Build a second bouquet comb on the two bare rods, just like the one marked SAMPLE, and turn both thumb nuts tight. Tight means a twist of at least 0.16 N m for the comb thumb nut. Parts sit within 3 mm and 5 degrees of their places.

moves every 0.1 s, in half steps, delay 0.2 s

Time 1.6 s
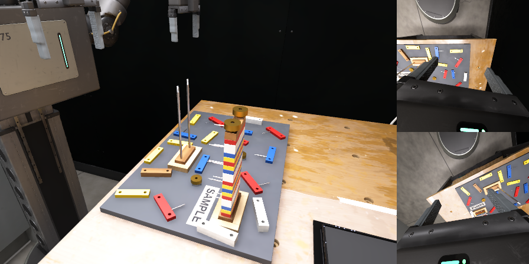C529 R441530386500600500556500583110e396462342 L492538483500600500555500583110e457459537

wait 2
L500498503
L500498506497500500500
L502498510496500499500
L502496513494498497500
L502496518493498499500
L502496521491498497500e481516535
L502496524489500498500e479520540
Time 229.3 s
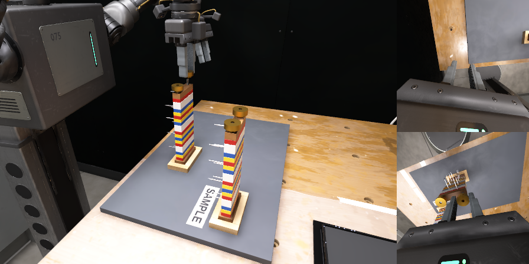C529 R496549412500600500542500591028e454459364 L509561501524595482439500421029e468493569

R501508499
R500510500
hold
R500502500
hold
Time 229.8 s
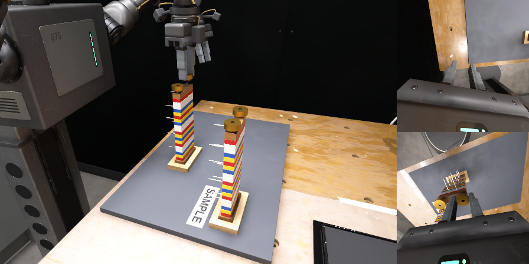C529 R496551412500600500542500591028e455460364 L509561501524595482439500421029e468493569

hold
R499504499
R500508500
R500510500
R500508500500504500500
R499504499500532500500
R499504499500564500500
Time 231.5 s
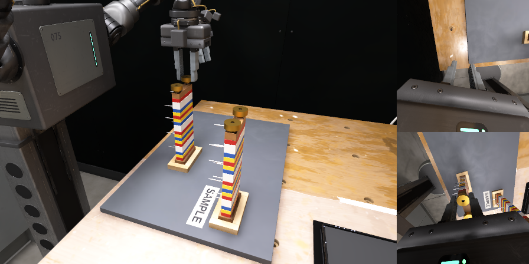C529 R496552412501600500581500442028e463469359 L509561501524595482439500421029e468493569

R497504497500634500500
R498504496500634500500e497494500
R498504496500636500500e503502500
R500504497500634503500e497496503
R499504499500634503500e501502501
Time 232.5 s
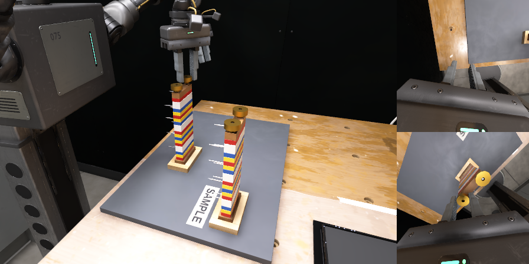C529 R496552412500600500406500466028e464471358 L509561501524596482439500421029e468493569

R500504500500634500500e496494502
R500504500500632500500e501502499
R500504500500620500500
R500504500500600500515
R501504499500562500510
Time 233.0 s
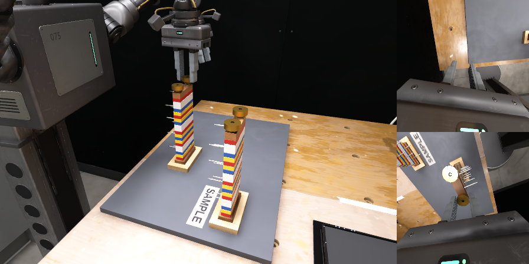C529 R496552412500600500432500573028e464471358 L509561501524595482439500421029e468492569

R501504499500528500500
R500502500
R499500501500496500500
R499500501500468500500e492490503
R500500500500434500500
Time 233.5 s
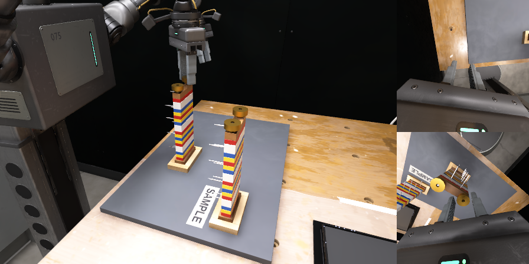C529 R496553412500600500454500589038e466473358 L509561501524595482439500421029e468492569

R500498500500398500500
R500498500500378500500e485478508
R499500499500366500500
R499500499500364500500
R500500500500364500500e481478512
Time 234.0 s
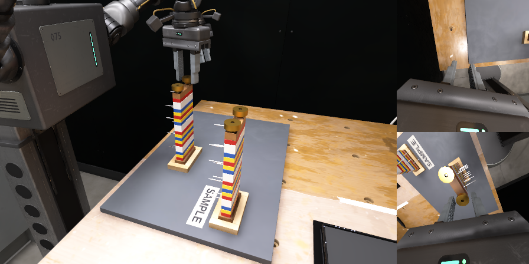C529 R496553412500600500405500530038e463468360 L509561501524595482439500421029e468492569

R501498499500364500500
R500498500500364500500
R500498500500364500500e478478515
R500498500500364500500
R500498500500362500500
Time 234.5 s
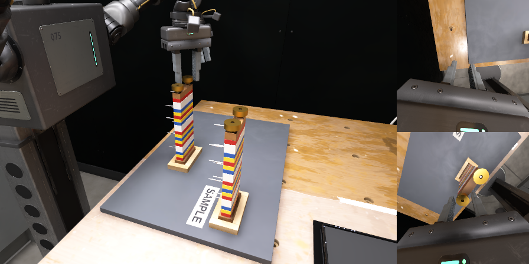C529 R496553412500600500423500436038e458463362 L509561501524595482439500421029e468492569

R500500500500364500500e479478516
R500500500500364500500
R500500500500364500500
R499500501501364501500e478480521
R500500500501364501500
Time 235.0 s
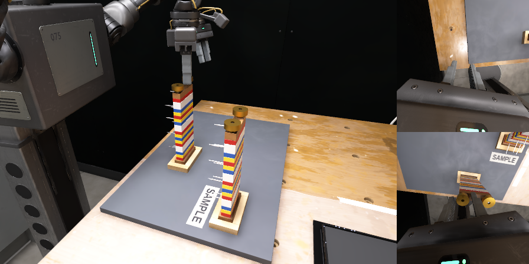C529 R497553412500600500524500403038e453458367 L509561501524595482439500421029e468492569

R499498499500364500500e485486513
R499498499501364499500
R500498500501364499500e499500499
R501500499500364500500
R500500500500364500500e503504497
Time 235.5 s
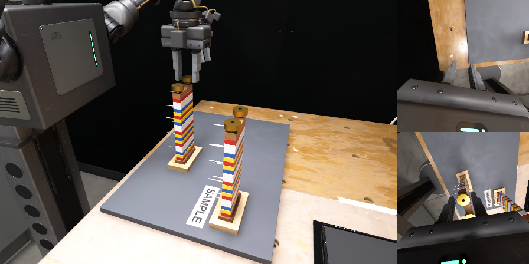C529 R496552412500600500598500479038e450455370 L509561501524595482439500421029e468492569

R500498500500364500500e501500499
R500498500501366501500e503502497
R501498499500378500500
R500500500500398500479
R499500501500438500500
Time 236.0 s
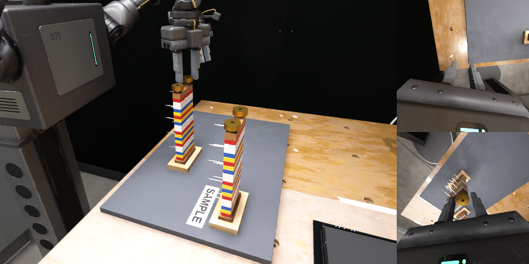C529 R497552412500600500563500578038e450455370 L509561501524595482439500421029e468493569

hold
hold
R501500499
hold
hold
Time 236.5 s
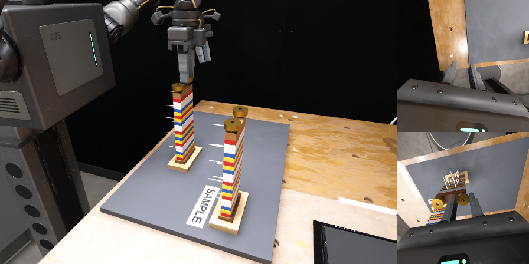C529 R496552412500600500531500595028e449455372 L509561501524596482439500421029e468492569

hold
R500500500500532500500
R500500500500566500500
R500500500500602500500
R500500500500620500500
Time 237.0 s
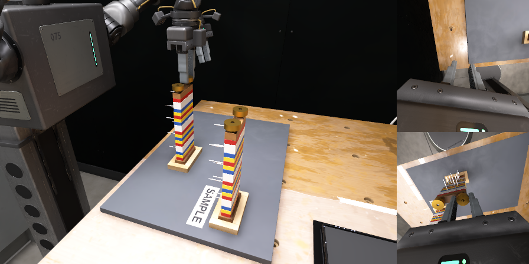C529 R496552412500600500549500587028e450455371 L509561501524595482439500421029e468493569

R500500500500630500500
R500500500500634500500
R500500500499632501500
R500500500499634501500e518516487
R499500499500634500500
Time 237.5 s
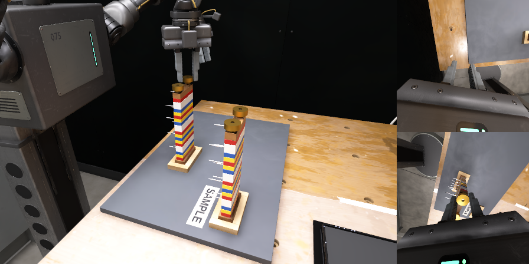C529 R497552412500600500600500504028e455460365 L509561501524595482439500421029e468493569

R497500500500634500500
R497500500500632500500
R500500500499632501500
R500500500501632501500e518520489
R500500500501632501500
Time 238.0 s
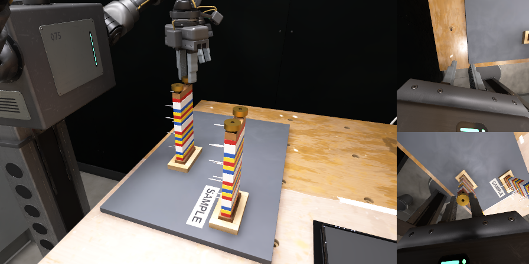C529 R497552412500600500549500413028e459464362 L509561501524595482439500421029e468492569

R497500500500634500500
R499500501500634500500
R499500501500634500500
R500500500500634500500e511516494
R500500500500632500500e501502499
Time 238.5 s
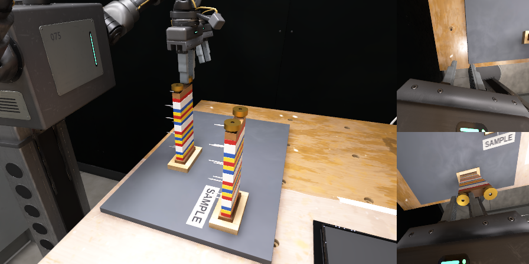C529 R497552412500600500446500416028e464470359 L509561501524595482439500421029e468492569

R500500500500632500500
R499500501500634500500e499496501
R499500501500634500500
R500500500500634500500e496494502
R500500500500632500500e499500499
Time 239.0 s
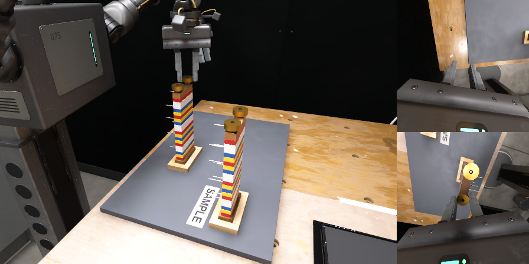C529 R496552412500600500400500509028e464470359 L509561501524595482439500421029e468492569

R500500500500618500500
R499500501500598500514e503506497
R500500500500560500510
R500500500500528500500
hold
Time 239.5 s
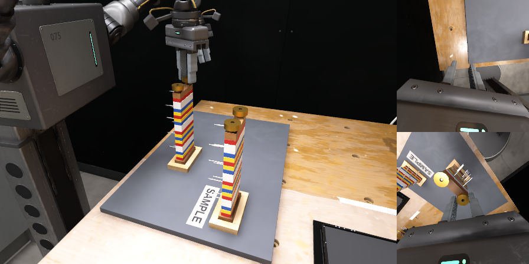C529 R496552412500600500443500582033e464471359 L509561501524596482439500421029e468493569

R500500500500494500500
R500500500500466500500
R500500500500434500500e489486503
R500500500500400500500
R499500499500378500500
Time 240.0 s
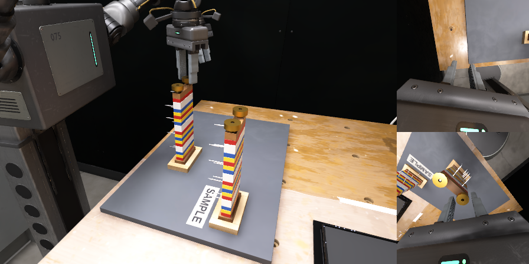C529 R497553412500600500425500566038e464470359 L509561501524596482439500421029e468493569

R499500499500368500500e481476509
R500500500500364500500
R500498500500362500500
R499498501500364500500e479478513
R499500499500364500500
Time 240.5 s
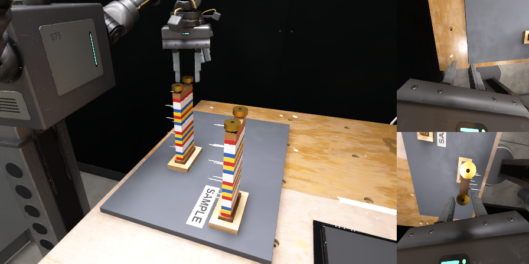C529 R497553412500600500403500475038e460465362 L509561501524595482439500421029e468492569

R499500499500364500500e477476516
R500500500501364501500
R500498500500362500500
R500500500500364500500e478480518
R500498500501364499500
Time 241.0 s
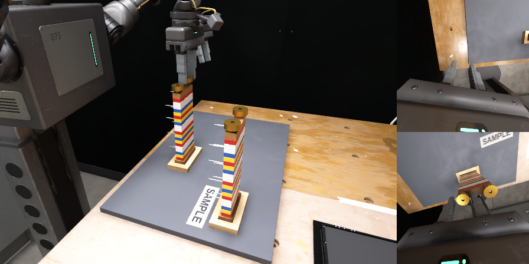C529 R496553412500600500480500402038e455460366 L509561501524595482439500421029e468493569

R500500500501364501500
R500500500501364501500e480482522
R501500499500364500500e488488513
R499498499501364499500
R499500499500364500500e500500497
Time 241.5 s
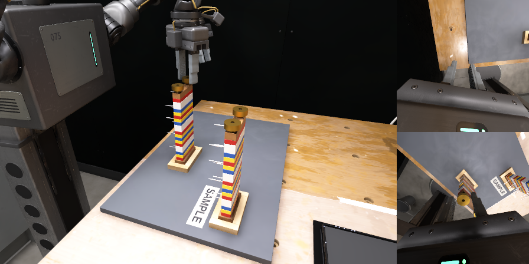C529 R497553412500600500579500439038e450456370 L509561501524595482439500421029e468492569

R500500497500364500500e503502497
R500500500500366500500
R501500501500364500500e499500501
R500500500500364500500
R500500500500366500500
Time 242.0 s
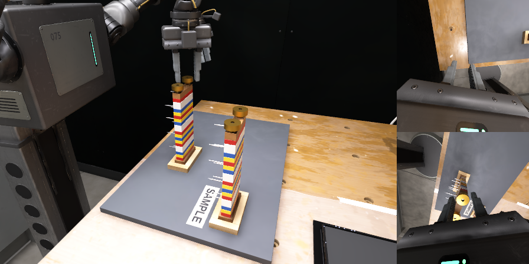C529 R497553412500600500590500543038e450455371 L509561501524596482439500421029e468492569

R499498499500380500500
R499500501500398500479
R500498500500438500500
R500500500500472500500
hold
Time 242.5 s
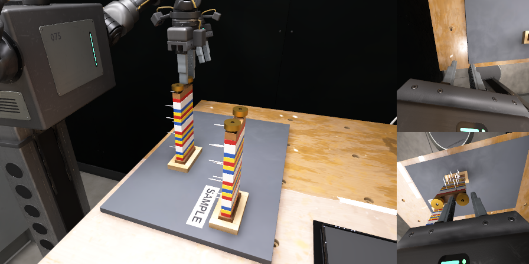C529 R496552412500600500522500597029e447454374 L509561501524595482439500421029e468493569

R500500500
hold
hold
R500500500500532500500
R500500500500568500500
R500500500500604500500
